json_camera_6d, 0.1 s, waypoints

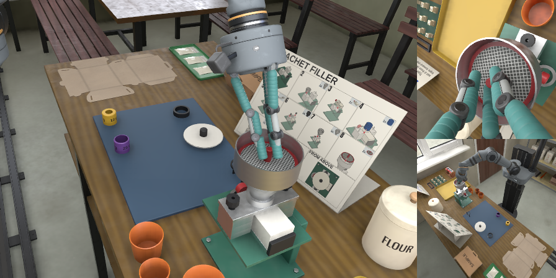R 106 18 646, 20 97 16, -98 19 7, 16. Base. Camera 710, 7 -80 -60
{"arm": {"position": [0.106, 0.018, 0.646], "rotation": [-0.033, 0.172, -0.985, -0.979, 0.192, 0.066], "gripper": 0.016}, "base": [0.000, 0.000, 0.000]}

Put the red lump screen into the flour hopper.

{"arm": {"position": [0.105, 0.025, 0.651], "rotation": [-0.030, 0.182, -0.983, -0.980, 0.186, 0.064], "gripper": 0.000}, "base": [0.000, 0.000, 0.000]}
